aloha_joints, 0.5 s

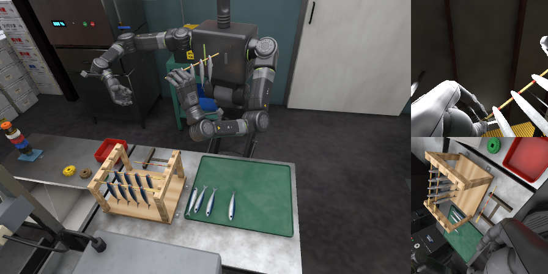R joints 73 75 -73 96 139 -62 83, 448 -254 309, -4 100 5, 38 6 -92, 16, tips 15 25 124, 15 69 126, 6 43 74, -10 40 66, -21 39 59. L joints 49 11 -27 76 -12 73 101, 435 20 469, -38 -90 22, 1 -24 -97, 0, tips 15 -40 124, 21 -54 125, 3 -52 125, -13 -50 121, -27 -51 109. Torso joints 381. Base. Camera 1046 509 876, -62 -39 -68, -48 87 -7
[0.849, 0.197, -0.471, 1.328, -0.215, 1.269, 1.758, 0.00, 0.015, -0.040, 0.124, 0.021, -0.054, 0.125, 0.003, -0.052, 0.125, -0.013, -0.050, 0.121, -0.027, -0.051, 0.109, 1.283, 1.316, -1.277, 1.677, 2.434, -1.090, 1.450, 0.17, 0.015, 0.025, 0.124, 0.015, 0.069, 0.126, 0.006, 0.043, 0.074, -0.010, 0.040, 0.066, -0.021, 0.039, 0.059, 0.381, 0.000, 0.000, 0.000]

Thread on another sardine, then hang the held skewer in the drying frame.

[0.847, 0.200, -0.470, 1.331, -0.213, 1.268, 1.760, 0.00, 0.017, -0.062, 0.115, 0.021, -0.045, 0.121, 0.004, -0.046, 0.122, -0.011, -0.046, 0.119, -0.027, -0.051, 0.109, 1.284, 1.316, -1.277, 1.681, 2.431, -1.088, 1.455, 0.17, 0.015, 0.025, 0.124, 0.014, 0.069, 0.126, 0.006, 0.044, 0.074, -0.010, 0.040, 0.066, -0.021, 0.039, 0.059, 0.381, 0.011, -0.066, -0.012]
